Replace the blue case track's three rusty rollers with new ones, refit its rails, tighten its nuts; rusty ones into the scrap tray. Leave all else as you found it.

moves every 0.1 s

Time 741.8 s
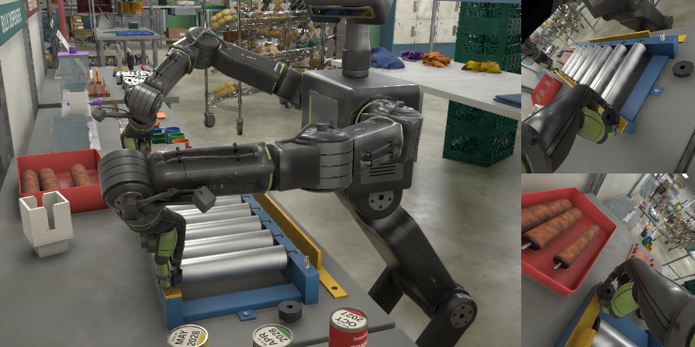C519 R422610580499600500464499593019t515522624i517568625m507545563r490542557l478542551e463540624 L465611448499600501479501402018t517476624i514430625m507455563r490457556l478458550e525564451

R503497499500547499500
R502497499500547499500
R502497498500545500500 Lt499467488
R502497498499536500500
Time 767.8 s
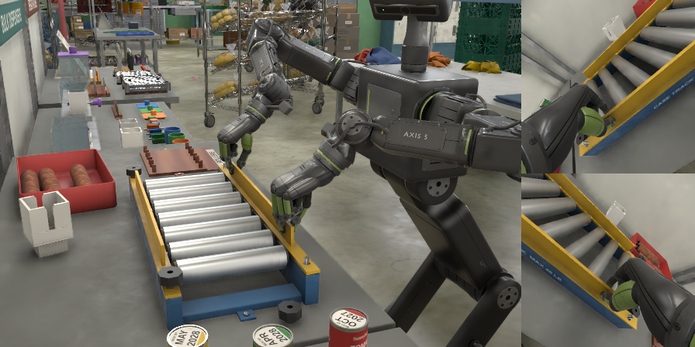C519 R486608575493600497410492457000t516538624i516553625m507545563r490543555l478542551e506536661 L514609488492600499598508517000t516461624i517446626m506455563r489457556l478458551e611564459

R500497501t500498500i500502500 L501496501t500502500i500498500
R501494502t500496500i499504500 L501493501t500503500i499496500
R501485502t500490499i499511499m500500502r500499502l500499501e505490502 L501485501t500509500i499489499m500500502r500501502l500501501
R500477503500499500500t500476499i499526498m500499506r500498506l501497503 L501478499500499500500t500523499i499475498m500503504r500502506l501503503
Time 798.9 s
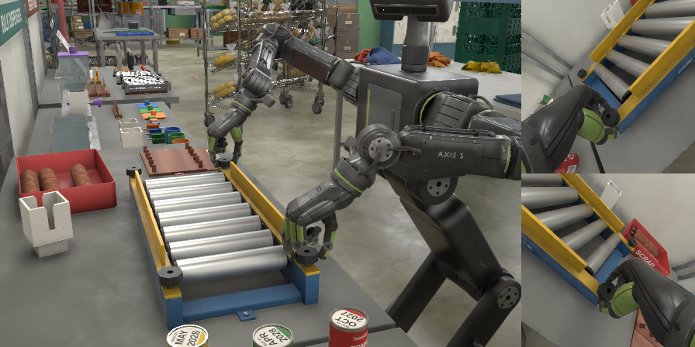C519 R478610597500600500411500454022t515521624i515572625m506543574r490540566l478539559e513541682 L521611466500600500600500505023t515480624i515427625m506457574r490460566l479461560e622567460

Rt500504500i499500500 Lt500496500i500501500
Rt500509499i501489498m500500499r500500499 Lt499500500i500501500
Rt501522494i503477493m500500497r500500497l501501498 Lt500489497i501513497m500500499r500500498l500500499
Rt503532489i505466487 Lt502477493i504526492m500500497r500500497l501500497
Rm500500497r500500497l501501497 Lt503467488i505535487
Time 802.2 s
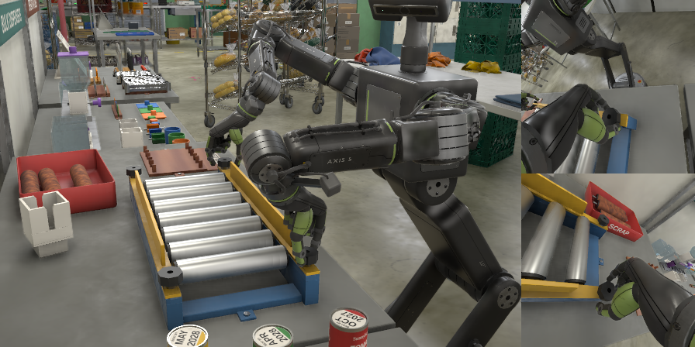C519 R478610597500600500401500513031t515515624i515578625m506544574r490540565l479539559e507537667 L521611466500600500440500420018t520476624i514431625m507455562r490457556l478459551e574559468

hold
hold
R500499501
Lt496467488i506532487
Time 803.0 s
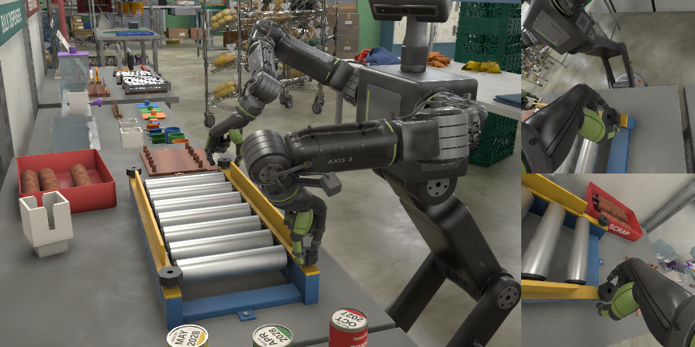C519 R478610597500600500401500513032t515514624i515579625m506544574r490540566l479539560e507537667 L521611466500600500441500420019t519476624i514430625m507455562r490457556l478459551e574559468

R501497501 L502496501t501502500i500498500
R501496501t500498500 L501494501t501504500i500496500
R501492501 L501486501t499510500i500490500m500501503r500501502l500501501e498489504
R500488502 L501478501499499501500t497514500i501484500m500501506r500504504l501503503e496481504
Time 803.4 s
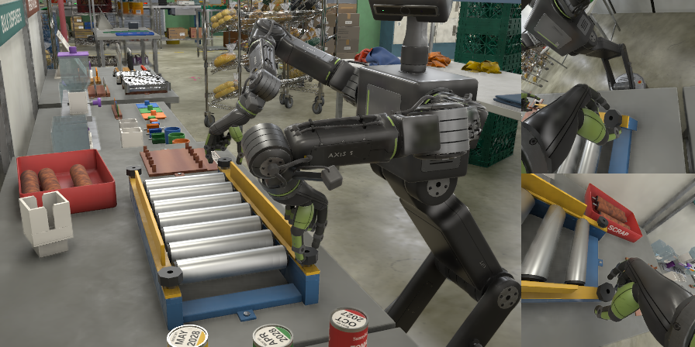C519 R478608597500600500401500512040t515509624i515584625m506544574r490540566l479539560e508537667 L521607465500600500440500420029t519484625i514423625m507455564r490457557l478459551e574557468

R499481504 L501476498499493501500t497510500i501490500r500501505l500502505e499483503
R498477506500499500500 L501479495500486500500t497505500m500500506r500501503l500501503e502490502
R498480506500494500500 L502485494501480500500i500501500m500500506r500499505l500500502e506495498
R498487505500488500500 L502489495500476500500m500501505l500499503
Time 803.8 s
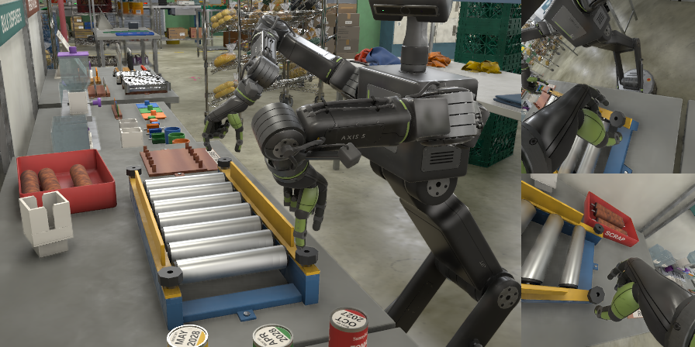C519 R477600598500600500400500509040t515509624i515584625m506544574r490540566l479539560e510534671 L521600463499600500456500410041t516491625i515415625m507456571r490459561l478461555e576551469

R498491506500484500500e508503521 L501491495500474500500
R497492508499483500500e509505522 L501491494500474500500r500500502l500499503
R496491509499483500500 L502490494500474500500m500500501
R496490509500482500500 L502490493500474500500r500501501l501500501
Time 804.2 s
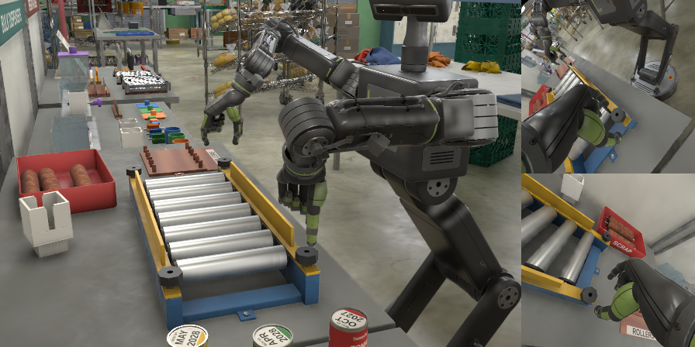C519 R476596601500600500402500481040t515509624i515584625m506544574r490540566l479539560e514536681 L522596460500600500498500400040t516491625i515416625m507457574r490459565l478460559e583551466

R496490509500483500500 L501490493500474501500r500501501
R496490509500483500500 L501491493500474501500l501501500
R496490510499483500500 L502490492500473501500
R496490510499483500500 L502490492500473500500l500501501
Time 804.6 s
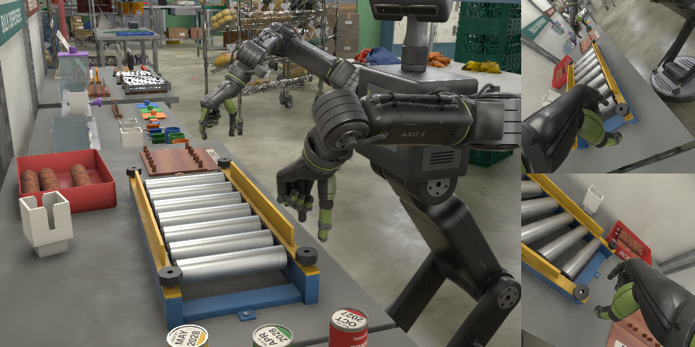C519 R474593604500600500408500460040t515509624i515584625m506544574r490540566l479539560e518540689 L522593456500600500532500405040t516491625i515416625m507457574r490460566l479461559e593552463

R496490509500483500500 L501489493500474500500
R495490509500482500500 L501489493500474501500
R495490509500482499500e506505510 L501490493500474501500
R496490510500483499500 L502491493501474500500
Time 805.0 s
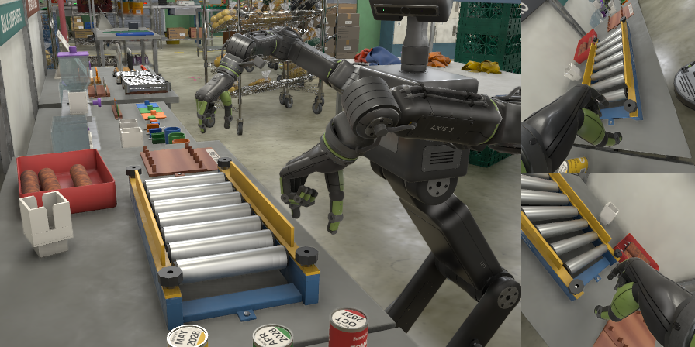C519 R471588608500600500424500435040t515509624i515584625m506544574r490540566l479539560e521544694 L522588452500600500570500428040t516491625i515416625m507457574r490460566l478461560e603553461

R496490510500483500500 L502490493501474500500
R496490509500483500500 L502490493500474500500
R496490509500483500500 L501490493500474500500
R496490510500483500500 L501490493500474500500
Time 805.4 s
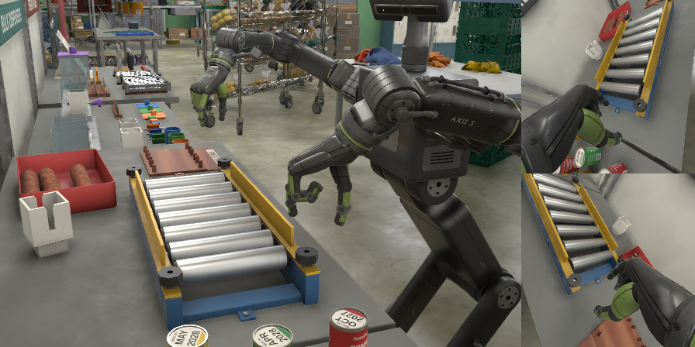C519 R469584612500600500442500418040t515509624i515584625m506544574r490540566l479539560e522546696 L522585449500600500592500460040t516491625i515416625m507457574r490460566l478461560e611555461

R496490510500482500500 L501490492500474500500e513500501
R496490509500483500500 L501490493500474501500e512499501
R496491508500485500500 L501490493500474501500
R497492507500487500500 L502490494500476500500
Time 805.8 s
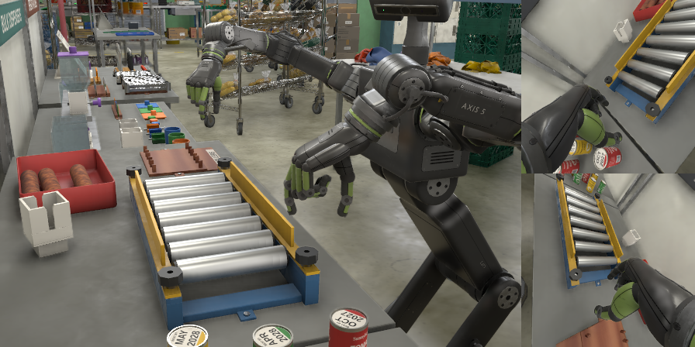C519 R467580615500600500463500407040t515509624i515584625m506544574r490540566l479539560e520548696 L522581445499600500600501498040t516491625i515416625m507457574r490460566l478461560e616555461

R498494506500490500500 L502492495500481500500
R499496504500494500500 L501494497500487500500
R500498503500497500500 L501497499500493500500
hold
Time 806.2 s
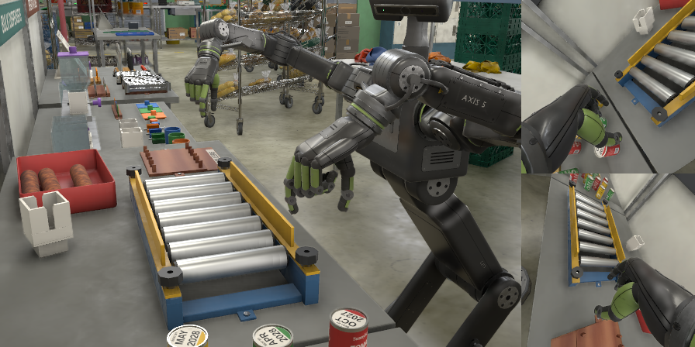C519 R467579617500600501471501404040t515509624i515584625m506544574r490540566l479539560e519548695 L522579443499600500599501515040t516491625i515416625m507457574r490460566l478461560e617555461

R501499501
hold
hold
hold
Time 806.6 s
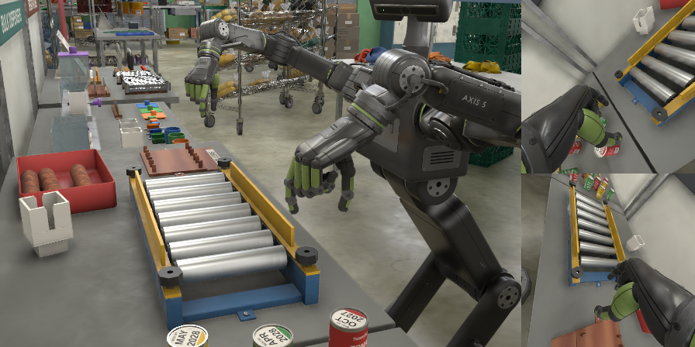C519 R467579617500600501471501404040t515509624i515584625m506544574r490540566l479539560e519548695 L523579443499600500599501514040t516491625i515416625m507457574r490460566l478461560e617555461

hold
hold
hold
hold
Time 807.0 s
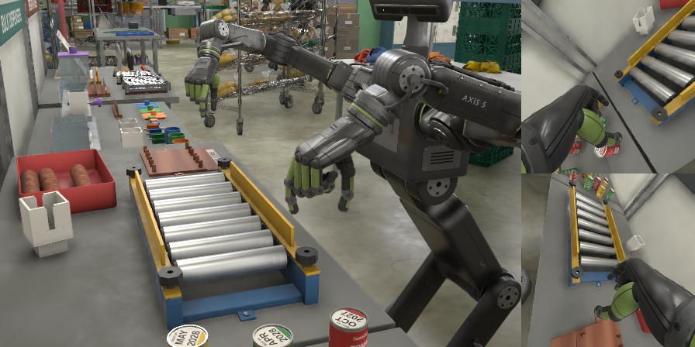C519 R467579617500600501471501404040t515509624i515584625m506544574r490540566l479539560e519548695 L522579443499600500599501514040t516491625i515416625m507457574r490460566l478461560e617555461

done
